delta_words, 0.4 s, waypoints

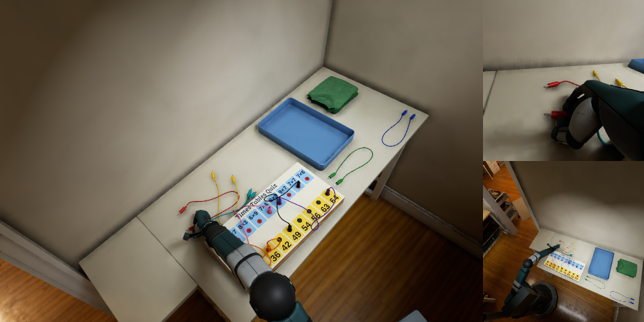R -271 1099 529, -52 85 0, 0 0 100, 9, tips 18 30 107, 18 65 108, 6 43 74. Base. Camera 1098, -6 79 61, 100 8 0

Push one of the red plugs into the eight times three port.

R right 1 down 7 cw 2 tipleft 3 close 8t500505500i500493500m500500499 B500500500
